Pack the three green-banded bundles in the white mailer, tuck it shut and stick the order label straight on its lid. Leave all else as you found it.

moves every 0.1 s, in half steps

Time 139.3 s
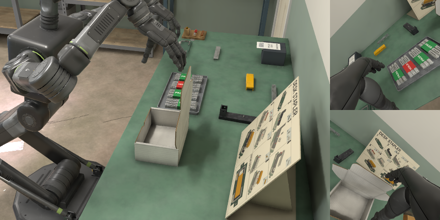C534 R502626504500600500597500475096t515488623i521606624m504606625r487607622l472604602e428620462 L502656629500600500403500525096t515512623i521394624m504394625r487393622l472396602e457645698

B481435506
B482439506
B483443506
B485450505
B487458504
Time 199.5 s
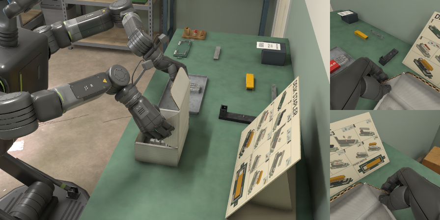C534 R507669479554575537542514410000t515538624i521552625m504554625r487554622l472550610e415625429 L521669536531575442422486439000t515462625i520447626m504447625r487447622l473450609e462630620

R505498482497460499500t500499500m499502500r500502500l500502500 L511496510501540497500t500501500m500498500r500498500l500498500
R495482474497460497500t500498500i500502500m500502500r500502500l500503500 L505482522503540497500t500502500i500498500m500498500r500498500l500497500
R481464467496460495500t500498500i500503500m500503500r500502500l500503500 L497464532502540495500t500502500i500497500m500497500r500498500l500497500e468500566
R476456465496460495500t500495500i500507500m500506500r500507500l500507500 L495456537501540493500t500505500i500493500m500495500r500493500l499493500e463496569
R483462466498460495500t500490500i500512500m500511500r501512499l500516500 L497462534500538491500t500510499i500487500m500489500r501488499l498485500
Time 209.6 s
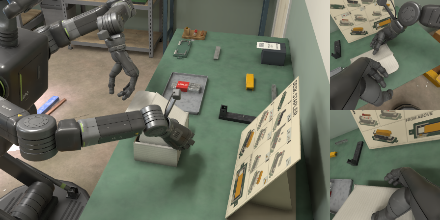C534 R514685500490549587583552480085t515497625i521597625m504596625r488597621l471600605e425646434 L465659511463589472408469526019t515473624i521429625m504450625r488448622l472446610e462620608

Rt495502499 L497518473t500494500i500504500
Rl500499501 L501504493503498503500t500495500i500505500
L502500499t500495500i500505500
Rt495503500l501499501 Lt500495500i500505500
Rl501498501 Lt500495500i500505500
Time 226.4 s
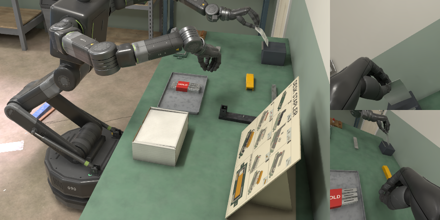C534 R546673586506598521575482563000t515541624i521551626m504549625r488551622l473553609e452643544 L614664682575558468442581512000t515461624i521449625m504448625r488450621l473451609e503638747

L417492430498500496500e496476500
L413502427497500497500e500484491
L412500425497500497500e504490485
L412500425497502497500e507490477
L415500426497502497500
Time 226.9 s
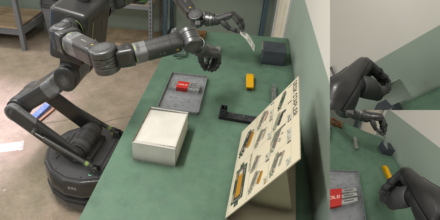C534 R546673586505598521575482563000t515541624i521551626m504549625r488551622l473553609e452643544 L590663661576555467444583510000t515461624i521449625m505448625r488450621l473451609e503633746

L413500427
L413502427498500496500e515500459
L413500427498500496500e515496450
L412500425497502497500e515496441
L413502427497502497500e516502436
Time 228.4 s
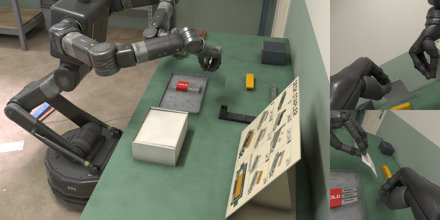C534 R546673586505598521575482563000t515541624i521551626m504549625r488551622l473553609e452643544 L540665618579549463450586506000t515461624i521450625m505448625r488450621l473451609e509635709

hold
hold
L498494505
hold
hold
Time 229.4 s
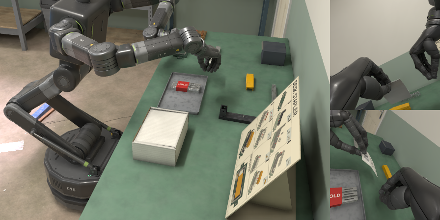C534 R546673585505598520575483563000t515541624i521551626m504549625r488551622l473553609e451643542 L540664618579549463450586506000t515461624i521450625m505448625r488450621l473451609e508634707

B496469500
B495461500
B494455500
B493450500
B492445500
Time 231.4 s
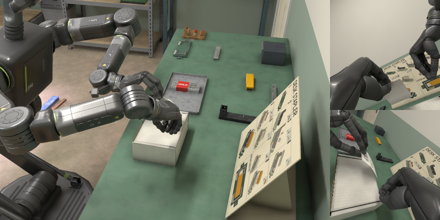C534 R504673484506598521575482563000t515541624i521551626m504549625r488551622l473553609e410643440 L498664516579549463450586506000t515461624i521450625m505448625r488451621l473451609e466634606

B498487500
hold
hold
hold
hold
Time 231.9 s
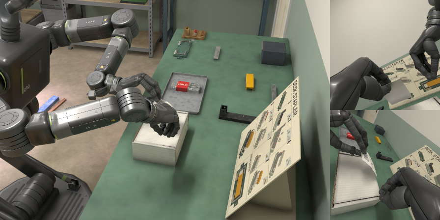C534 R502673480505598521575483563000t515541624i521551626m504549625r488551622l473553609e408643437 L496664512579549463450586506000t515461624i521450625m505448625r488450621l473451609e465635602

hold
hold
hold
L499518498
L500534500
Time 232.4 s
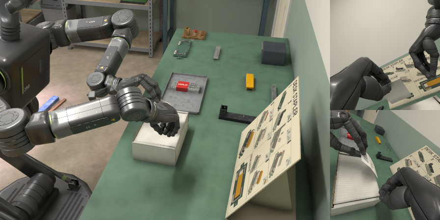C534 R502672480506598520575482563000t515541624i521551626m504549625r488551622l473553609e409643437 L496666512579549463450586506000t515461624i521450625m505448625r488450621l473451609e465635602

L500540500
L499534498
L493528499
L487524501
L484522503e503526503
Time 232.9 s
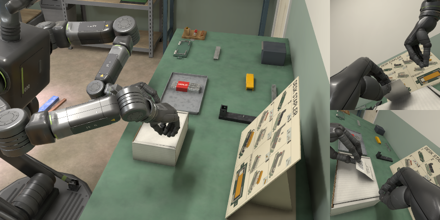C534 R502672480505598521575482563000t515541624i521551626m504549625r488551622l473553609e409643437 L495674513579549463450586506000t515461624i521450625m505448625r488450621l473451609e466641601

R501500506 L484524503e503532503
R509506540 L486522502e502528505
R515514579500498500500 L487522501e500522500
R518520601 L489524500e501524502
R519524599500498500500 L491528500e502530499
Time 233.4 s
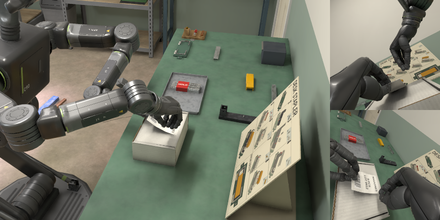C534 R505675494505598520575483564000t515541624i521551626m504549625r488551622l473553609e413643441 L492680514579549463450586506000t515461624i521450625m505448625r488450621l473451609e466648601

R512532578 L491526500e502532504
R505546557 L491524500e500532504
R498548531 L494524501
R496544515 L495526498
R497534503 L497516499t500495499
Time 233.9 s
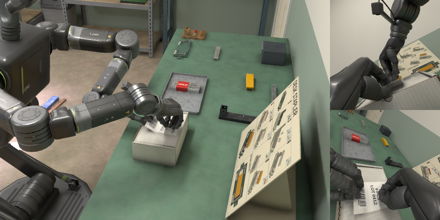C534 R506686507505598520575483564000t515541624i521551626m504549625r488551622l473553609e418646446 L490687514579549463450586506000t515462624i521450625m505448625r488449622l473451609e466656601

R498528501
R499516498
R499512498t501506499i499493498m500497500r500496500l500496500
Rt501506498i499495498m500499500r499500500l499500500
Ri499493498m500497500r500497500l500496500
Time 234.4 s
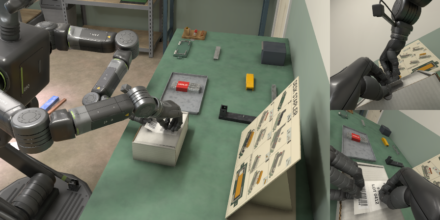C534 R506687507506598521574482564000t515541624i521550626m504549625r487549622l473551609e418648445 L490687514579549463450586506000t515462625i521451625m505448625r488449622l473451609e466656601

Rt501506498i500495498r499500500l500499500
Ri500494498r500498500l500498500
Rt501507498i500496498m500500499r500503500l500503500 L503500497
Rt501508497i499496498 L505502496
Rt501509497i499495498m500499499 L505504496
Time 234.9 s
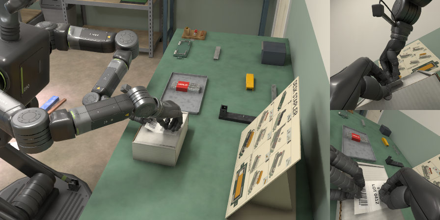C534 R506688507506598521574482564000t515542623i521551625m504549624r487551622l473552609e418648445 L490687514579549463450586506000t515462625i520451625m505449625r488449622l473451609e466656601

Rt502509497i499494498
Rt502510497i499492498
Rt502511496i499492497
Rt502512495i499491496m500497499 Lt501493498i500503499m499501500r500503499
Rt502513495 Lt500496499i500501499r500502499
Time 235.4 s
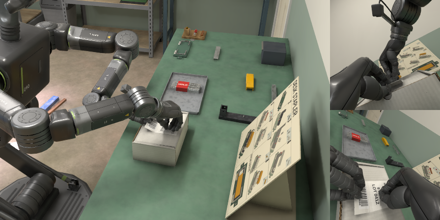C534 R506688507506598521574482564000t514543623i521549625m504549624r487551622l473553610e418648445 L490687514579549463450586506000t515462625i521451625m504449625r488449622l473451609e466657601

Rt502514494i499491496 Lt500499500i500501500m501500500r500501500
Rt503515494m501497499 Lt500501500i500499500m500499500r500499500l500499500
Rt503516493i499491496 Lt500502500i500498500m500498500r500498500l500498500
Rt503517493m501496499 Lt500502500i500497500m500497500r500497500l500497500
Rt503518492i498490495 Lt500503500i500496500m501496500r500496500l500496500
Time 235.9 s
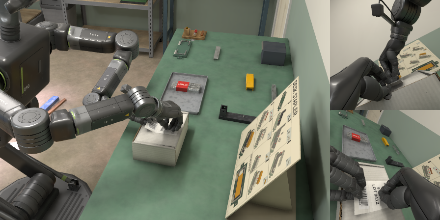C534 R506688507506598521574482564000t514543623i522549625m504548624r487551622l473553610e418648445 L490687514579549463450586506000t515463624i521449625m504447625r487447622l473449609e466657601

Rt503519491m500496498 Lt500506500i500496500m501496500r500496500l500496500
Rt504520491i498489495 Lt500507500
Rt504522490i499488494m500496498 Lt500507500
Ri500486493 Lt500508501
Rt505522489i500485493m501495498 L501502497502500505500
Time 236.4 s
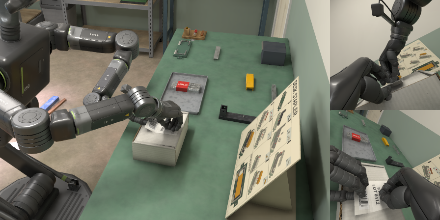C534 R506688508506598521574482564000t514545623i522550625m504548623r487551622l473553610e418648445 L491687514579549463450586506006t515465623i521445625m505443625r487443622l473445609e466656601

Rt505523489i500484493 L503500497506500519500t500508502
Rt504522489i495487494 L507500495507500532500t499509502e504478518
Rm500494498 L507500495510502537500t499509502
Rt505520489i498486493 L507502495511502539500t499509502
Rm501493497 L509502496511500539500
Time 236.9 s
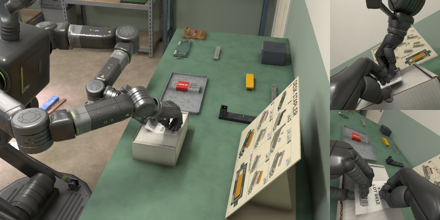C534 R506688508506598521574482564000t513550621i521548624m503549624r487551622l473553610e418648445 L491687514562571467428569512007t515466623i521445625m505443625r487443622l473445609e467652605

L509504496510500537500t500510502e501480513
Rt505517491i498488494m501494498 L509504496510500537500t499510503e500478511
Rt503509495i499493497m500497499 L507506495511500539500e500480509
Rt501500499i499498500m499499501 L507506495510500537500t499511503e499484507
Rt499492501i499503501m499501501 L498506496508502529500t499512502
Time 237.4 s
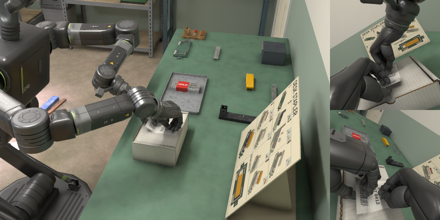C534 R506688508506598521574482564000t514549620i523548625m503549624r487551622l473553610e418648445 L492687513537589473411542516007t515466625i521445625m505443625r487443622l473445609e467647607

Ri500502501m500502502 L487504499505502517500
Rt499494501m500502502 L476502504t499512502
R499508494 L472500506t499511501r501501500
Rt499494501i501502500m499503502 L477500503t499510501
Rt498494501
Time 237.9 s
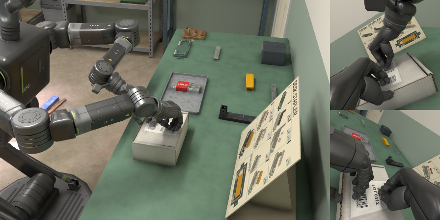C534 R506688508506598521574482564000t514547620i523548625m503548624r487551622l473553610e418648445 L487687515533591474409537517018t514477626i521445625m505443625r488443622l473445609e467646608

L497500497t501493499i500497500m499499500r500497500l500494500
Ri501504501 L499500498t501489499i500496501m499498500l500493500
Rm499504503 Lt501489499
Rt498494501i502505502 Lr499499500
hold
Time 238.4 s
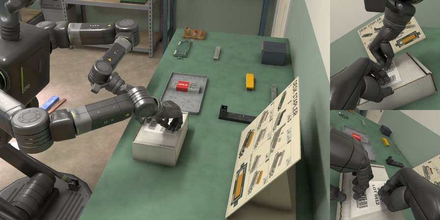C534 R506688508506598521574482564000t513546619i523548625m503548624r487551622l473553610e418648445 L487687515533591474409537517011t515467625i521441626m504441625r488440622l473438609e467646608

Rt497494501
Rt497495501 L498500496
Ri500501500
Ri499500500
Ri499500500
Ri499500500
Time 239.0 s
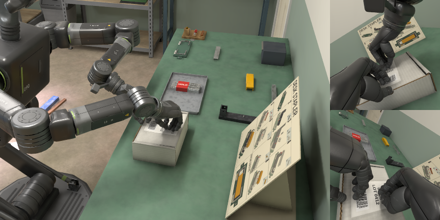C534 R506688508506598521574482564000t513541620i524550626m503548624r487551622l473553610e417648445 L487687514533591474409537517010t515466625i521441626m504441625r487440622l473438609e467646607

L500496500t500501500i500498500m500499500r500499500l500499500
R496510495i499499500 L498464514499502503500t500507500i500493500m500493500r500493500l500493500
R490510498 L494426536498504505500t500512500i500487500m500487500r501492499l500490500e495456548
R485510500t498499500 L504416564497504508500t500516500i500484500m500487500r501487500l500488501e490452581
R483512501t499503499i499498499m500501501 L521436587499504507500t500518500i500482500m500486501r500484500l500485500e483470610
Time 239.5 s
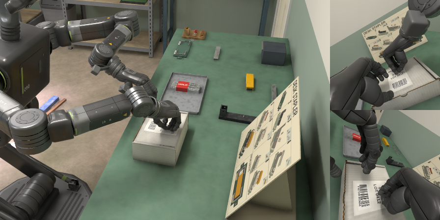C534 R504688508506598521574482564000t511541620i522549625m502551625r487551622l473553610e417648444 L487674524528592472408534518037t515479625i521426626m504428625r488429622l473426610e466640616

R484512503t502515495i498492497m500497499 L534454603499504507500t500514499i500487499m500486500l500485500e474488625
R482512504t504525489i498487493m501493496 L538462606499506507500i500492500r500489500e463492625
R477512503t504522491i498488494m501493497 L537462604498506510500
R470512502t503511496i501493497m501496499 L535462605500506509500t500501500
R465512505t504502499i504499500m502497500 L536462607499504507500
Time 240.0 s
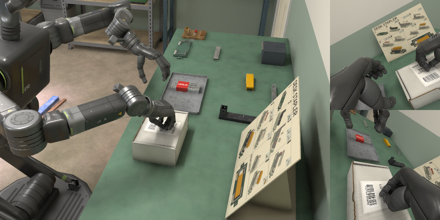C534 R499688509507598521574481564000t510547619i520547624m501552625r487551622l473553610e414647442 L496664551521593470407528523060t515491624i521415626m504416625r488415622l473413609e456638647

R463512505t502494502i504503502m502499501 L535464600498504505500
R464512507t501494501 L525476566498502505500e460498557
R463512505m500499500 L511488526
R463514505m500499500e485492487
R465512505t500502499i499498499m500498499e486490489 L500500496
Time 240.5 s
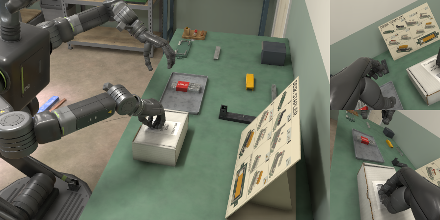C534 R492688511507598521574481564000t511541620i522549625m502551625r487551622l473553610e409646438 L499660563518593468406526523060t515491624i521415626m504415625r488415622l473413609e449638659

R475512502t502515495i498492496m501495498
R487512501t504524489i498486493m501492496
Rt503518493i499490496m501494498
Rt502507497i501496498m501496499
Rt502498501i504501501m502499501
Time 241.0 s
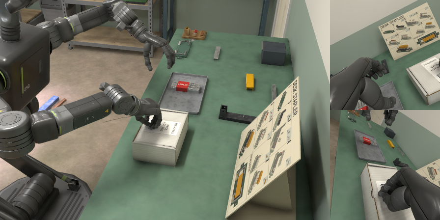C534 R489688512506598521574482564000t511546620i522546624m502551625r487551622l473553610e408645437 L499660563518593468406526523060t515491624i521415626m504415625r488415622l473413609e449638659

R496492491502504504500t501495501i500505502m501501501r500502500l499502500
R493454479502516504500t500485503i501513503m499510502r499512501l499508501
R491424456503526501500t500473503i501526503m498525503r500523501l499522501
R486422428503530501500t501471502i501527501m500527500r500524500l500525500e450458472
R482444405503530503500i500522500r501514499e439472466
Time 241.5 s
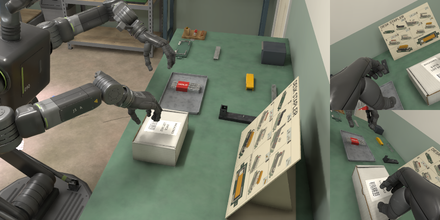C534 R487675501509597521585482550041t512518623i523572629m502576627r487574622l472576610e401639433 L499660563518593468406526523060t515491624i521415626m504415625r488415622l473413609e449638659

R483452396503528503500t502491500i499512497m502508497r501508499l501509499e437484466
R483452396503528501500m501502499l501504499e440484472
R482454399503528501500t501500501r500503500
R482454399503528501500
R484456398503528501500t501501501i499500499
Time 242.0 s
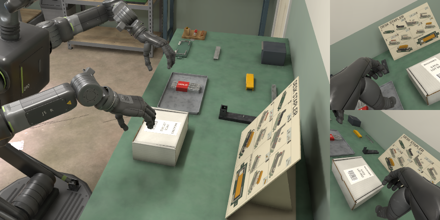C534 R482664478513597521594482529052t513513624i522580626m503580626r488580622l473582609e385635425 L499660563518593468406526523060t515491624i521415626m504415625r488415622l473413609e449638659

R486462414501524502500
R492480453
Rt501501501m501499500
Rt501501500
R502502499
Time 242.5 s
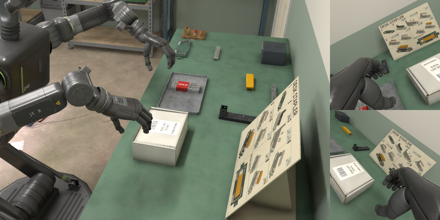C534 R481659467514597520597482519050t515514624i521580625m504579626r488580622l473582609e380635423 L499660563518593468406526523060t515491624i521415626m504415625r488415622l473413609e449638659

hold
hold
hold
R499500498
hold
